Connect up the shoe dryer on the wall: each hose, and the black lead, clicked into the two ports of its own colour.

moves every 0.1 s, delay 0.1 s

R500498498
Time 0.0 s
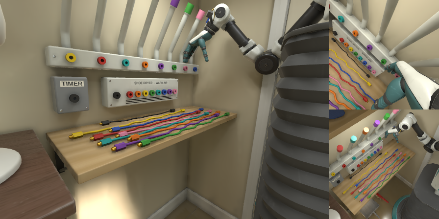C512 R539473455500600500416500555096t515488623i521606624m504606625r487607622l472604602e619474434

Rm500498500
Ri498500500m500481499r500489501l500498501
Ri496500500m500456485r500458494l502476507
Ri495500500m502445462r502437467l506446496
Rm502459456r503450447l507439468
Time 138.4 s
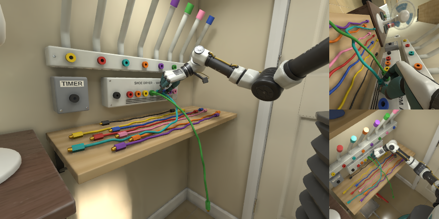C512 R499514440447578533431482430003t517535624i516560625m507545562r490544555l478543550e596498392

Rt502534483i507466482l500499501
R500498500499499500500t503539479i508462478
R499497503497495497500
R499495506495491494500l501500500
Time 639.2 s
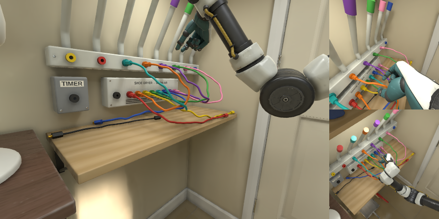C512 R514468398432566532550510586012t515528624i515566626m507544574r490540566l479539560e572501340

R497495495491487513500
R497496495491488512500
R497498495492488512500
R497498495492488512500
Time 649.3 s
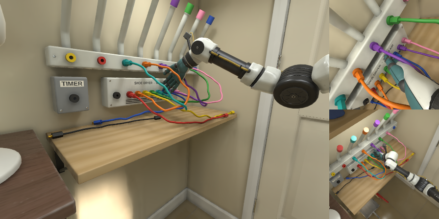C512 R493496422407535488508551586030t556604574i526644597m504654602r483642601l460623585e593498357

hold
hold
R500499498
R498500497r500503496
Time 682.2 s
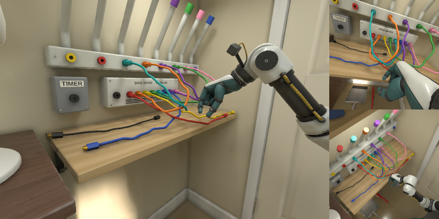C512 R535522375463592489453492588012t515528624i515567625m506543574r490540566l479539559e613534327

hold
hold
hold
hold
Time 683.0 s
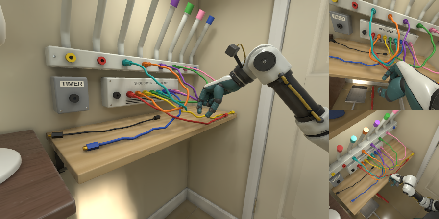C512 R534523375464593489453492588012t515528624i515567625m506543574r490540566l479539559e613534327

R505499503502500499500t500498500i500501500
R510500509504500498500
R520502519507499495500
R527503528511499492500
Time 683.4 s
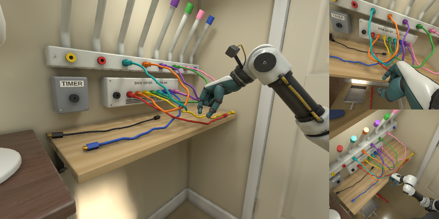C512 R537523379467594492453490588014t515526625i515568625m506543574r490540566l479539559e618534332

R532504533515498490500
R531504533517498489500
R530504531518498488500
R528504530518498487500
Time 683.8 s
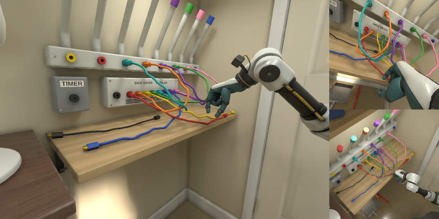C512 R548526390478597508449482584014t515526625i515568625m506543574r490540566l479539559e634530344

R526505528518498487500
R526506528518498487500
R524506527518498488500
R524505528518498488500
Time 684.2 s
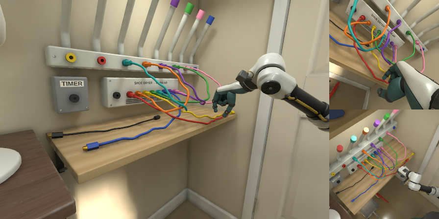C512 R559528402494595529443473577014t515526625i515568625m506543574r490540566l479539559e646524350

R524505528518499488500
R524505529518499487500
R524505530518499487500
R524505532518498487500
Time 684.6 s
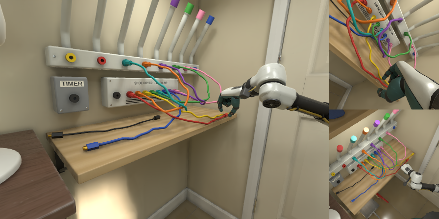C512 R570530415510584552435466568014t515526625i515568625m506543574r490540566l479539559e656518355

R524505535518498488500
R524505538517498488500
R521505540516499489500
R517505540514499490500
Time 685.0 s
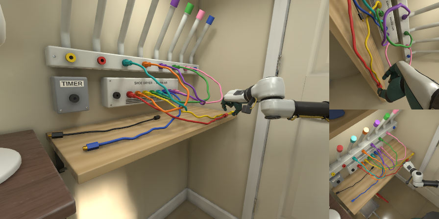C512 R578532428520571568429463560014t515526625i515568625m506543574r490540566l479539559e665507363

R511504532510499493500
R506502522507499496500
R502500511
hold
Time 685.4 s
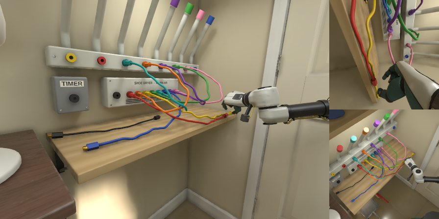C512 R583533439525560576425462554014t515526625i515568625m506543574r490540566l479539559e665504365

hold
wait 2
R500499500
hold
hold
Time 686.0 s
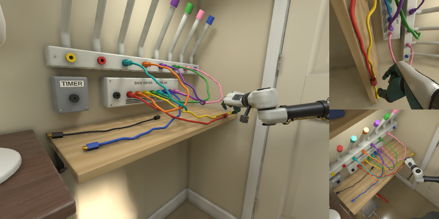C512 R583534440525560576425462554014t515526625i515568625m506543574r490540566l479539559e665504365

hold
R495503500497497493500t500501500
R491507501494494486500t501509498i501493499r500500499
R489509502493493482500t500502500i500498500r500501500
R490508502493493483500t501510498i501491498m500500499r500501499l500500499
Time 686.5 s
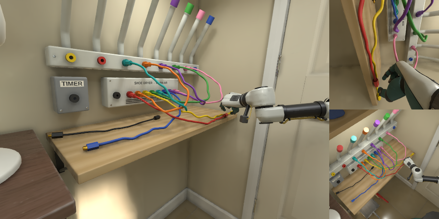C512 R581536441529561574418476551007t515531624i516564625m506543574r490540566l479539559e661507364

R493508501494496487500t500497501i500502501m500500501r500500501l500500501
R495508500495498491500l500500501
R498508500496500494500i499504501
R498506500497500495500
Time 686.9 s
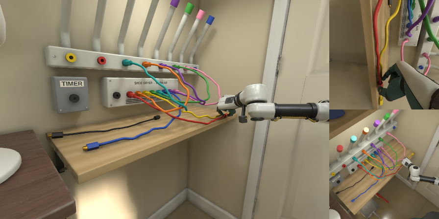C512 R579540441534562571414491550010t515529624i516565626m506543575r490540566l479539560e655512363

R499504504
R499502507
R502500509
R504498508i500501500
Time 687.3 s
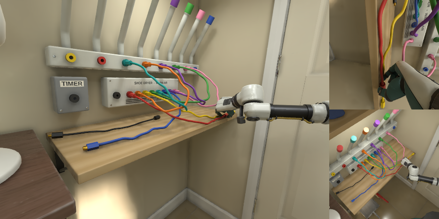C512 R579541444536562570413494550011t515528625i515565625m506543575r490540566l479539560e653513363

R505498507
R504499504
R502499502r499500499
hold
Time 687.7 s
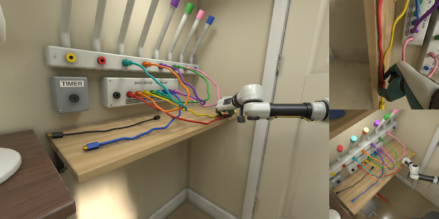C512 R580541446536562570413494550012t515528625i515566625m506543575r490540566l479539560e654511364

hold
hold
R500498501498504495500t500506500i500495500
R500497501495507491500
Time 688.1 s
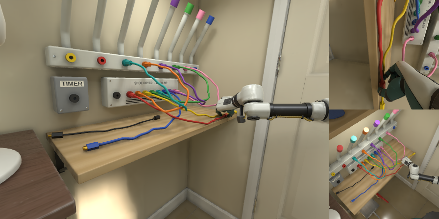C512 R580541446537562569414495551010t515529625i515566625m506543575r490540566l479539560e653512364

R499497500495506492500t500506500i501495500
Rt500501500i501497500
R500498499t501512496i502488496m500500498l500500498
Rt502524491i504477491m500500497r501500497l501500497
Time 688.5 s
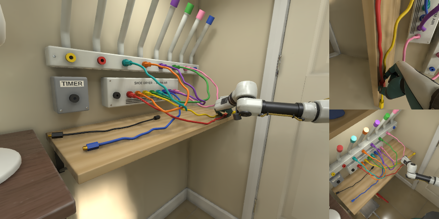C512 R580541446545562564417504555004t515533625i516561625m506543574r490540565l478539559e648515363

Rt503532485i505469485m500500497
R500497499t503531486i505470486m500500497r500500497l501501497
R501494497m500500497r500500497
R503490495501500501500m500500497r500500497l500500498
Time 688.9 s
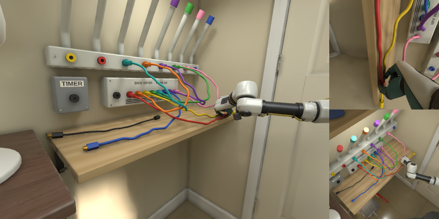C512 R580541446545562564417504555002t515535624i516560625m507543570r490540562l479540556e648514364

R505487492503501504500m500500497r500500497l500500498
R506486490505500507500
R505489489505500507500t504531486m500500497r500501497l500501498
R503492492503500505500
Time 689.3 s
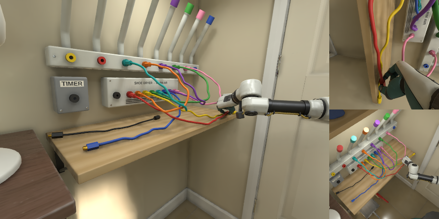C512 R582537443541561568417494555002t515535624i516560625m507543566r490540558l479540553e655510365

R501496495m500500497l500501498
R500497498501500501500
Rm500501498r499501499
hold
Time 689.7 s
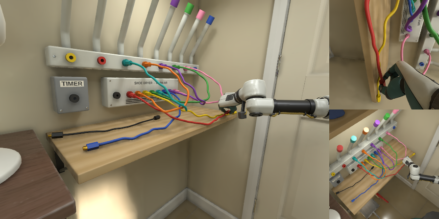C512 R582536442540561568417493555002t515535624i516560625m507544564r490541557l478541552e656510365

hold
Rm500501499r500502499l500501499
R500498498t504533484i506468484
R501496493500500501500t505535483i507466482
R501495486500500502500
R502492474501498503500
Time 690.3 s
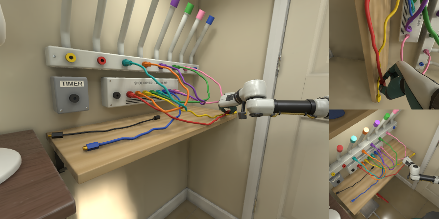C512 R582536441539561568417492555003t515535624i516560625m507545563r490543556l478542551e658509365

R500490463502496504500
R495488453503492503500
R489488448504488502500
R483490447504484500500
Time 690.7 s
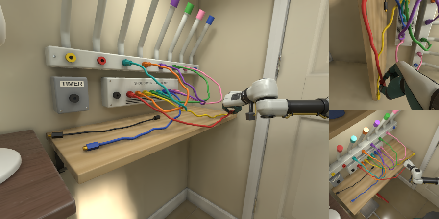C512 R581533428532561573414487549003t515535624i516560625m507545563r490543556l478542551e664509361

R479492450504482500500
R478494455503482499500
R479495463502483500500
R483496473501487500500
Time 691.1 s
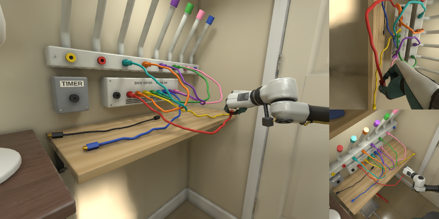C512 R571530409513557581404486526003t515535624i516560625m507545563r490543556l478542551e664519347

R488496483500492500500
R494498491500496500500
hold
hold
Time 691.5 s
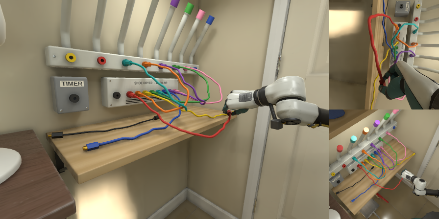C512 R568529405507556582403486518003t515535624i516560625m507545563r490543556l478542551e663522343

hold
hold
hold
B503503501
B510513502
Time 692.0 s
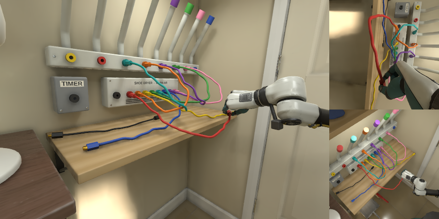C512 R568530405507557582403485518003t515535624i516560625m507545563r490543556l478542551e663522343

R498498498 B520526504
B528538505
B532543506
B531541506
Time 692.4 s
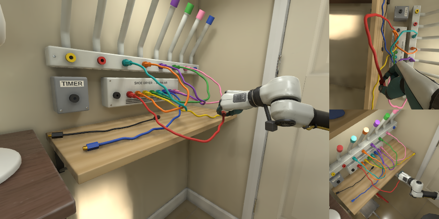C512 R551529395506556582402486517003t515535624i516560625m507545563r490543556l478542551e646523334

B525533505
B515520503
hold
hold
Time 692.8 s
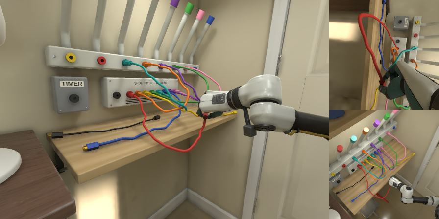C512 R539529388505556582402486516003t515535624i516560625m507545563r490543556l478542551e636521330

hold
hold
hold
hold
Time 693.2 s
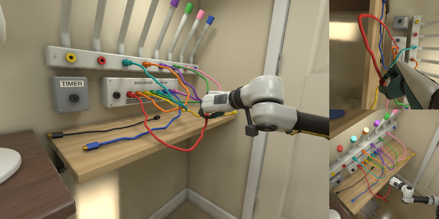C512 R540529389505557582402486516003t515535624i516560625m507545563r490543556l478542551e636522330

hold
hold
hold
R496496494499498501500
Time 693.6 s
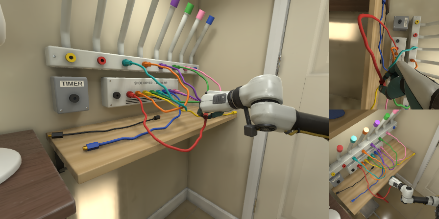C512 R540529389505557582402486516003t515535624i516560625m507545563r490543556l478542551e636522330

R490493488498495501500
R481487477496491502500
R474482468494486504500
R468478460493483506500
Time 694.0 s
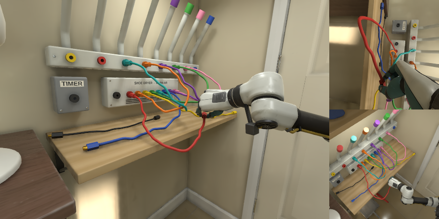C512 R534526382495560580402484507003t515535624i516560625m507545563r490543556l478542551e632526325

R466476457492481508500
R464475457492482509500
R463475458492481509500
R458475463492481508500
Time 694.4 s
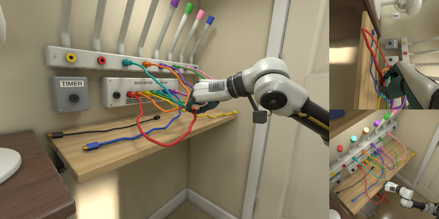C512 R520518367471565570405473486003t515535624i516560625m507545563r490543556l478542551e618534314

R454475469493481506500
R450472482497482502500
R449470494501482498500
R448468508505484495500
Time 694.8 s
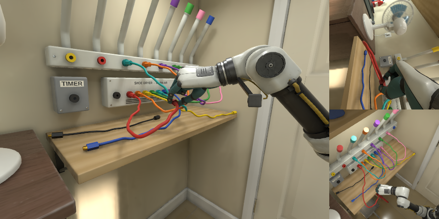C512 R501508359454567558412468466003t515535624i516560625m507545563r490543556l478542551e596535315

R449468517506486493500
R450469523507488491500
R451468525506488490500
R451467525505489489500
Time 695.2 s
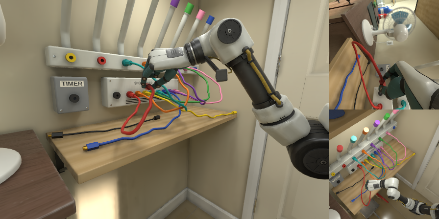C512 R484499366452568555415480451003t515535624i516560625m507545563r490543556l478542551e572524329

R451465524504489489500
R451463520503488489500
R452462518502487490500
R455464517501487492500
